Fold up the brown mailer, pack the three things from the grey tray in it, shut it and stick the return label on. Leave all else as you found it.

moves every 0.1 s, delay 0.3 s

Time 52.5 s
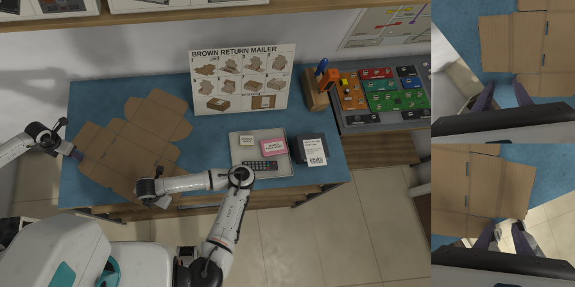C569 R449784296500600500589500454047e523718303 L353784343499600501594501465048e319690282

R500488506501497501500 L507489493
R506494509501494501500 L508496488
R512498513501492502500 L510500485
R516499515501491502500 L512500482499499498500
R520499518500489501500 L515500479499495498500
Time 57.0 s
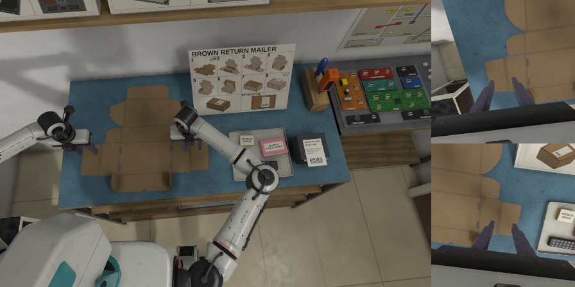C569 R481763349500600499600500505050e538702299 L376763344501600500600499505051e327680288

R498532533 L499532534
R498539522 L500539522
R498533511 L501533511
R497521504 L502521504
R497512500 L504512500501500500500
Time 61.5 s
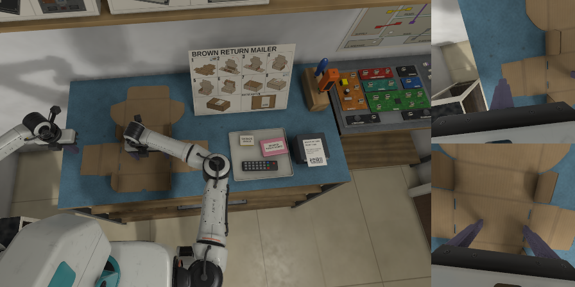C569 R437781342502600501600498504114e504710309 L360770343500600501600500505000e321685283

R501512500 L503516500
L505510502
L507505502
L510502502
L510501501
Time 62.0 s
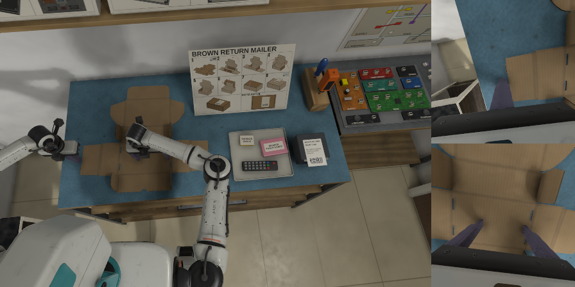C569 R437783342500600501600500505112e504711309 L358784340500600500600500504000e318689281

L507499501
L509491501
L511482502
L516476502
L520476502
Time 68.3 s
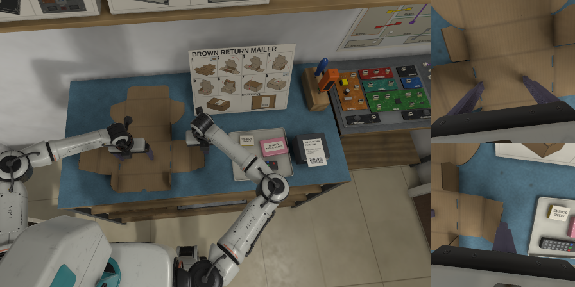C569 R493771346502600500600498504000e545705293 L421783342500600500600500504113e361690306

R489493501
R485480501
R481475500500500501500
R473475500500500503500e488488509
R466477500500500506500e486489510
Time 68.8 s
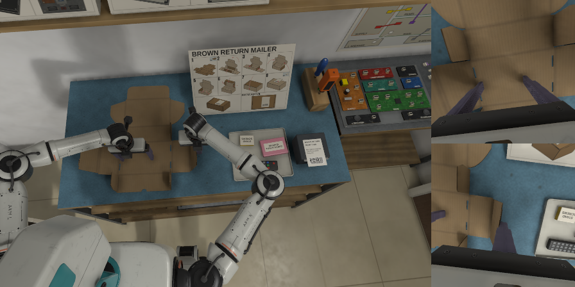C569 R486770346500600500600500505000e542705296 L421783342500600500600500504113e361690306

R462481500500500508500
R464484500499500509500
R472482501499500508500
R480478501500500508500
R485475501500500507500
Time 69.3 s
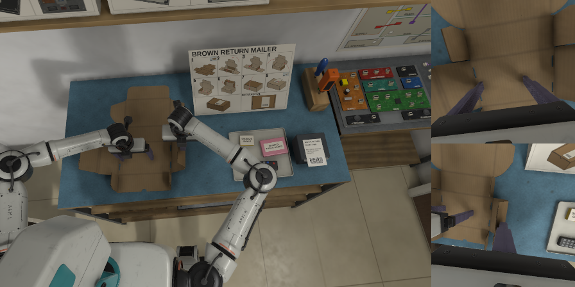C569 R469757345491600500600509505000e536700300 L421783342500600500600500504113e361690306

R489476501500500505500
R494486502
R499497502499500501500
R500501502
hold
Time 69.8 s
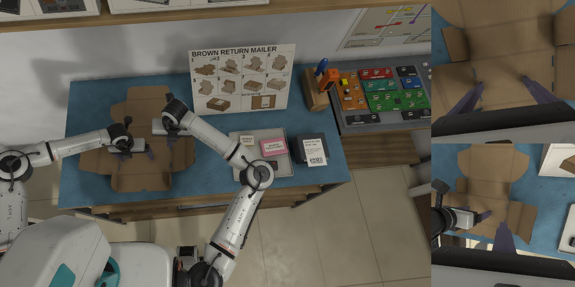C569 R460744344480598500598520505000e533697302 L421783342500600500600500504113e361690306

hold
hold
R501502503
R501503504
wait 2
R499509480500500499500
R499517458500500498500
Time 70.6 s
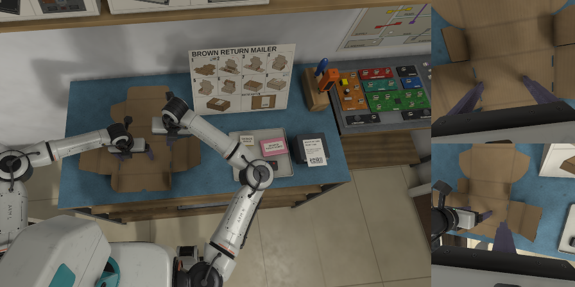C569 R460744345479598499598521505000e532696302 L421783342500600500600500504113e361690306

R500520450500500497500
R499520451
R499520451499500498500
R500522452499500497500
R499530458e505510495
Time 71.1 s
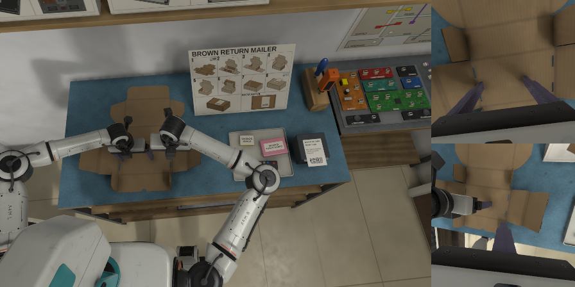C569 R460750330482598501598518505000e538699299 L421783342500600500600500504113e361690306

R499539467498500499500e505514495
R500547482498500499500
R500548495
R500531500
hold
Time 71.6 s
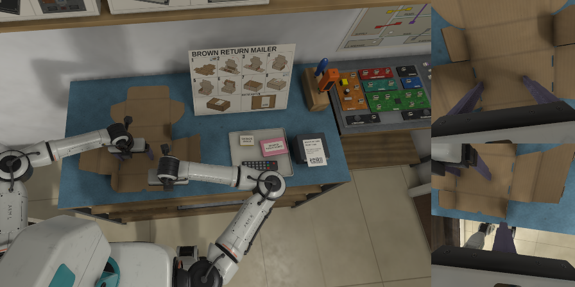C569 R459765306486599500599514505000e543705295 L421783342500600500600500504113e361690306

hold
R500501501
R500501502
R500501506
R500501511
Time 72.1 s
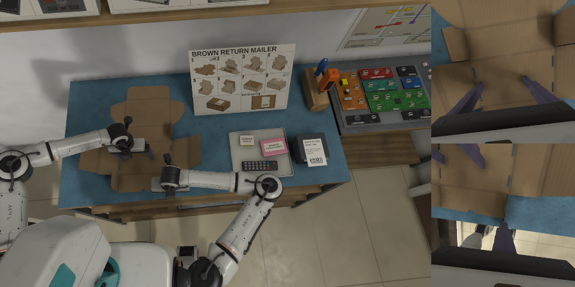C569 R459778304486599500599514505000e543711294 L421783342500600500600500504113e361690306

R500501510
R500500507
R500495509501500500500
R499489511
R499485515
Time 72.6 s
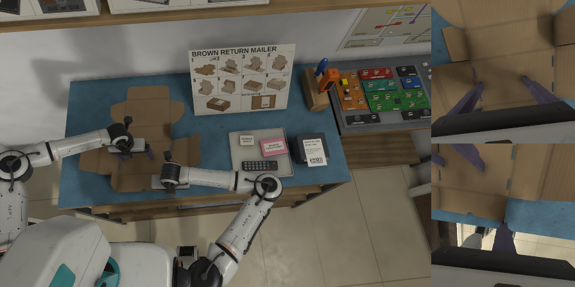C569 R459778306486599499599514505000e542711294 L421783342500600500600500504113e361690306

R499482519
R499483523
R498485527
R498489529
R498494531
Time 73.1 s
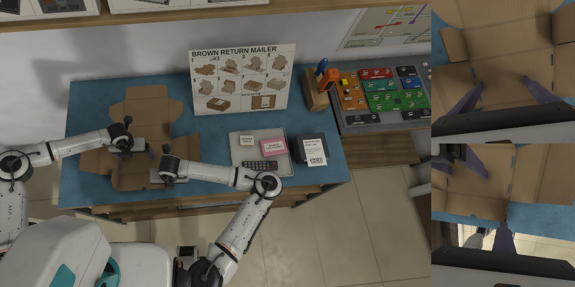C569 R458770311486599498599514505000e541708296 L421783342500600500600500505113e361690306

R499500532
R499505532
R499511532
R500512532
R501498533501500499500
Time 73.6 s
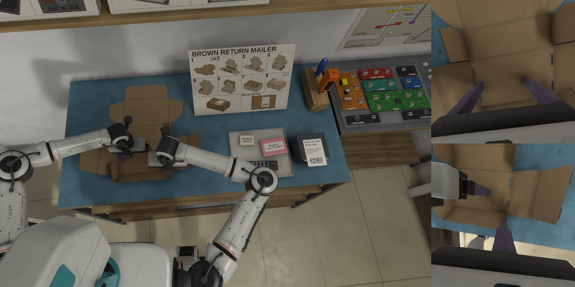C569 R457764324486599499599514505000e537705299 L421783342500600501600500505113e361690306

R501482538503500500500
R499482547505500500500
R497492554506500500500
R497499558507500500500
R497500559507500500500
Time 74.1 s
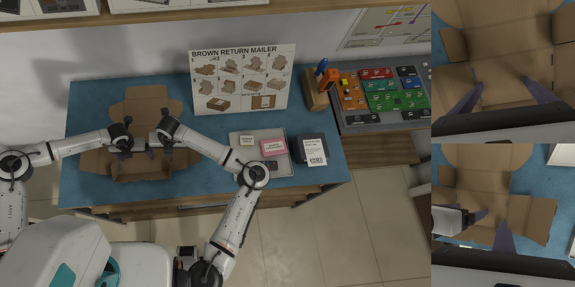C569 R457760343486599502599514505000e531703302 L421783342500600500600500505113e361690306

R497500559507500501500
R497502558508500501500
R498512553506500500500
R498525544504500500500
R499541524501500500500
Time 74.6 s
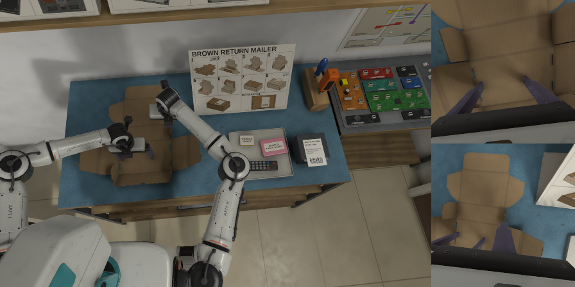C569 R456759373485598513599514507000e517701308 L421783342500600500600500505113e361690306

R500548505499501499500
R500534494499501499500
R500513489
R501502492
R501502494
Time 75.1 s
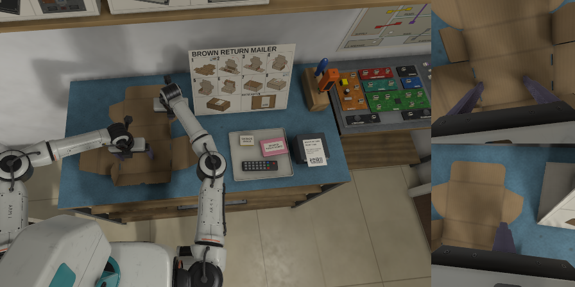C569 R455776386486598515599513507000e500706310 L421783342500600500600500505113e361690306

R501499493499499500500
R500494490500499500500
R500489486500500500500
R500485483500500500500
R500485479500499500500
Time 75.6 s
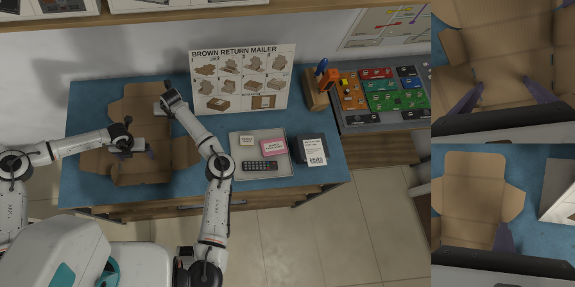C569 R455775383485597518599514507000e507707310 L421783342500600500600500505113e361690306

R500488477501499500500
R500491475501499500500
R500495473500499500500
R500499472500500500500
R500502472500500500500
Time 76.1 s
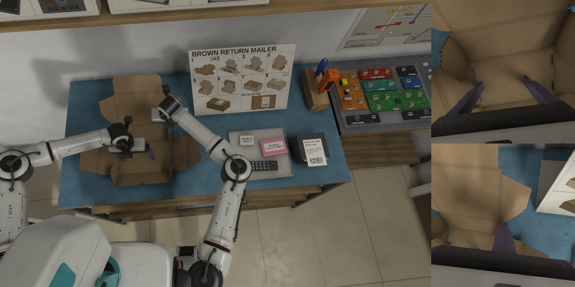C569 R456766374485596523599513508000e519704307 L421783342500600500600500505113e361690306

R500507472501499500500
R501511474
R501511485499500500500
R500510496
R500510500
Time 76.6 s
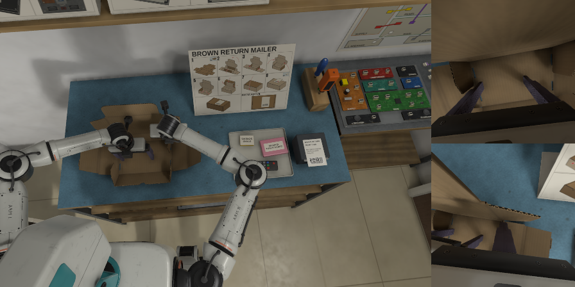C569 R456765359485595528599513509000e530704303 L421783342500600500600500505113e361690306

hold
hold
L498490498499500502467
L498467497499498502500
L497450496501490499500
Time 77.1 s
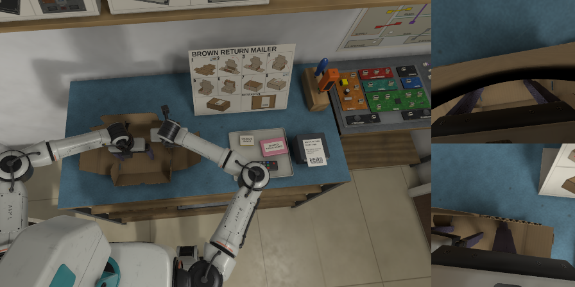C569 R456766358484595528599514509000e532705302 L421783342500600500600500505113e361690306

L492452490501479498500e480468489
L487467485500467496500e474472486
L483482480500457494500
L482491478501453494500
L482495478501452494500
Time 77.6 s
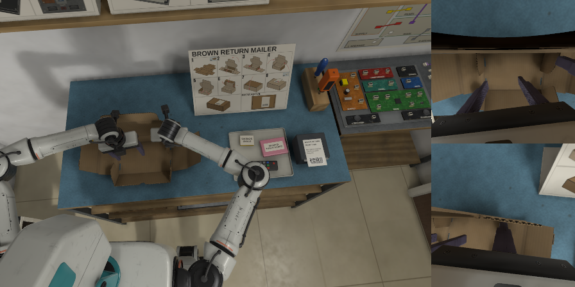C569 R456766358484595527599514509000e532705302 L418764339501600502596498527080e356679303

L481497479501452494500e471486479
L481498480501452493500e475487479
L482508485501455494500e480494484
L484518491500462495500e487501491
L491515497499477497500
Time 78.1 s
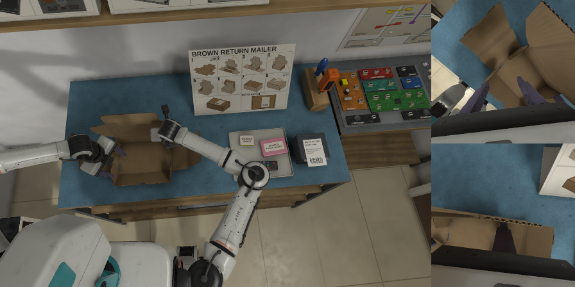C569 R456766358484595527599514509000e532705302 L408759327509599510538488592080e338670292

L497505500
L500501500500499500500
hold
L500501501
hold
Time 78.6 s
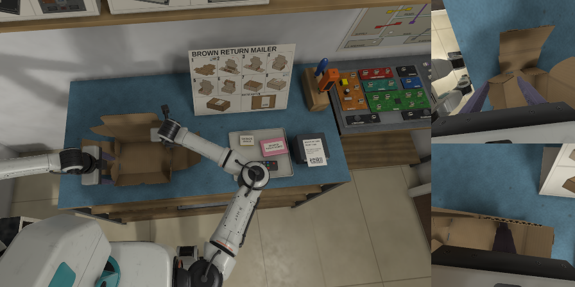C569 R456766358484595527599514509000e532705302 L402764323510598515493486599080e332669287

hold
L501500500
hold
hold
hold
L500504506
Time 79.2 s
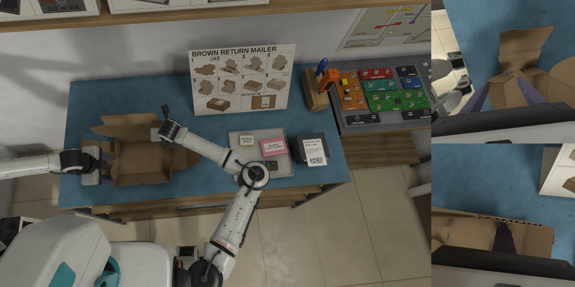C569 R456766358484595527599514509000e532705302 L403764323510598515493486599080e332669287

L500507511
L500504513
L499499515
L498499520
L498500523
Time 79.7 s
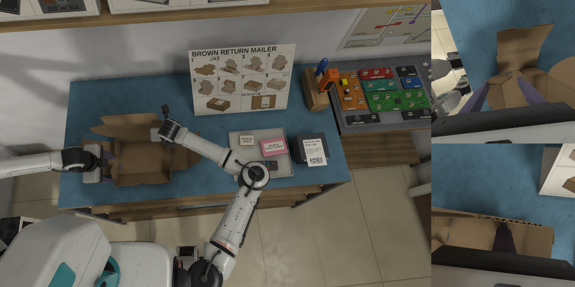C569 R456766358484595527599514509000e532705302 L403765325510599514493487599081e333670288

L498503525
L498505526
L497509527
L497512525501500500500
L498513515497500500500
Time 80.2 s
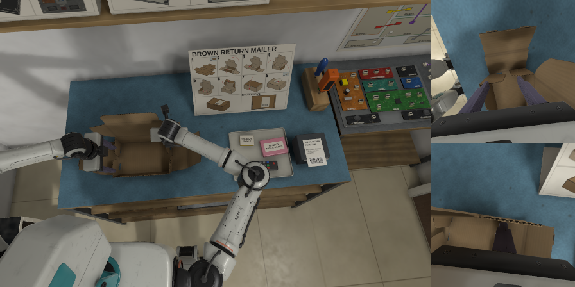C569 R456766358484595528599514509000e532705302 L403763335510599513493487599081e335671290

L498513506494500500500
R500508500499500499500 L498513504495500500500
L498513504496500501500
L498512504
hold
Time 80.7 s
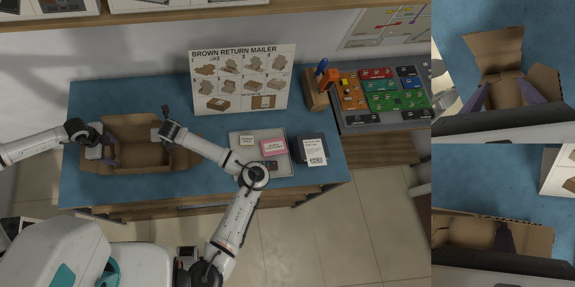C569 R456766358484595528599514509000e532705302 L402766342511599504493496600081e339676295

hold
R506489497497499500500
R515473495494499502540
R527473493491499506540
R537486489487498508540 L498512503501500500504
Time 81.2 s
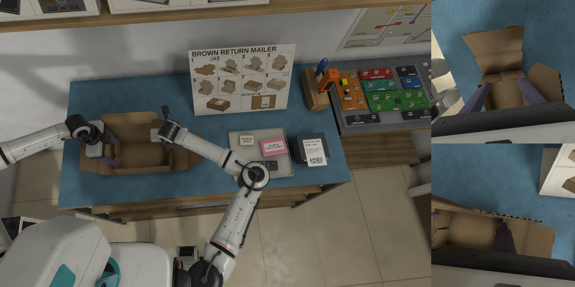C569 R456766357484595528599514509000e532705302 L402766342510599501493499600081e340677296

R543496488486497509540
R544499489487497509500
R546502491489498507500
R547504495492499505500
R547506500495499503500
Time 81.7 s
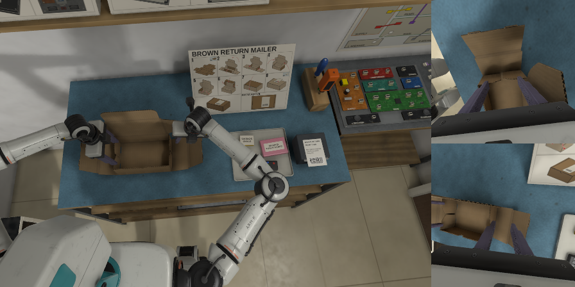C569 R474756351471595508596528508043e544703294 L402766343511599502493499600084e340677296

R546510503
R535522504
R521535504
R503543503e499512499
R491544501e496511502 Le502501501
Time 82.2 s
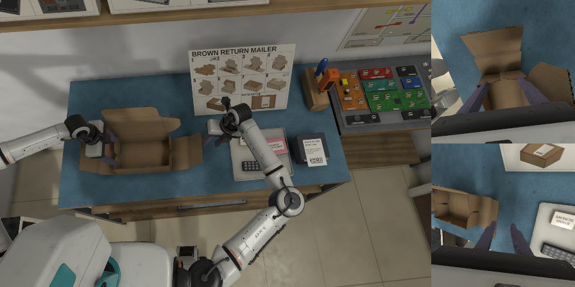C569 R500759349464593498593536507043e555705284 L402766343511599503493498600086e340677296

R491528501
R497510501
hold
hold
hold
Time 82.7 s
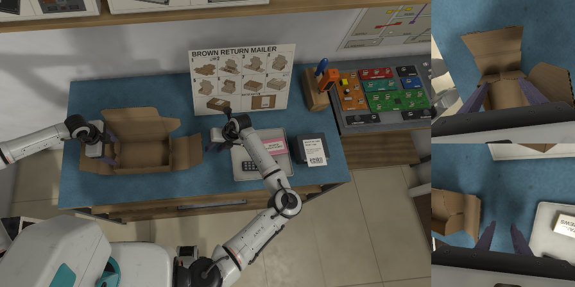C569 R500777350464593498593536507043e554710283 L402766343511599503493498600086e340676296

hold
hold
R499500501
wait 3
R487502501499500502500
R473502500499500504500
R467502499500500504500
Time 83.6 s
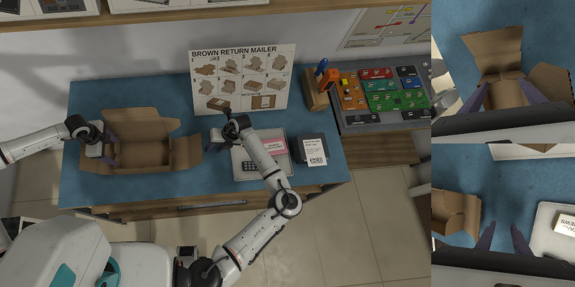C569 R500777349464593498593536507043e555710283 L402766343511599503493498600086e340676296

R468499499500501505500
R466489498501501508500
R464479498504502511493
R454476497507503512500
R459482498508506510486
